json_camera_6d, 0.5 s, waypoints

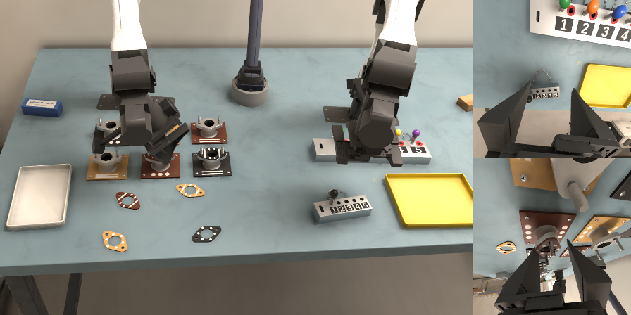R -172 -10 1102, 39 46 80, -46 -66 60, 52. L 254 -12 1028, -4 70 72, 100 5 0, 75. Camera 793, 6 -73 -68
{"right": {"position": [-0.172, -0.010, 1.102], "rotation": [-0.799, 0.600, 0.047, -0.459, -0.657, 0.598], "gripper": 0.052}, "left": {"position": [0.254, -0.012, 1.028], "rotation": [0.038, -0.716, 0.697, 0.999, 0.055, 0.002], "gripper": 0.075}}

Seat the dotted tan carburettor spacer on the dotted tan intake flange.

{"right": {"position": [-0.170, -0.013, 1.085], "rotation": [-0.805, 0.592, 0.039, -0.448, -0.650, 0.613], "gripper": 0.052}, "left": {"position": [0.254, -0.012, 1.028], "rotation": [0.037, -0.716, 0.697, 0.999, 0.054, 0.002], "gripper": 0.075}}
